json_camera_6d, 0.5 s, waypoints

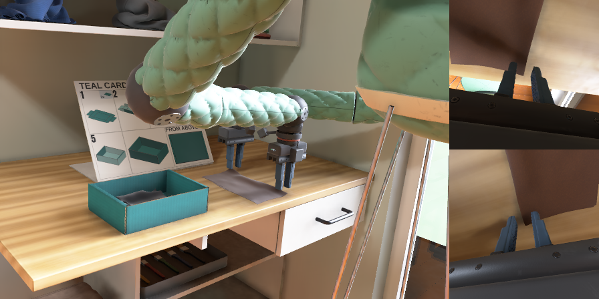R 30 46 1395, -7 97 25, -77 11 -63, 24. L 165 98 1236, -7 97 25, 77 -10 63, 24. Base. Camera 1221, 7 -97 -25
{"right": {"position": [0.030, 0.046, 1.395], "rotation": [0.630, 0.239, -0.739, -0.773, 0.106, -0.625], "gripper": 0.024}, "left": {"position": [0.165, 0.098, 1.236], "rotation": [-0.631, -0.238, 0.739, 0.773, -0.101, 0.627], "gripper": 0.024}, "base": [0.000, 0.000, 0.000]}

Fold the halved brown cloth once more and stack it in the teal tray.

{"right": {"position": [0.033, 0.041, 1.394], "rotation": [0.603, 0.241, -0.760, -0.794, 0.097, -0.600], "gripper": 0.024}, "left": {"position": [0.161, 0.093, 1.232], "rotation": [-0.603, -0.240, 0.761, 0.794, -0.092, 0.601], "gripper": 0.024}, "base": [0.000, 0.000, 0.000]}
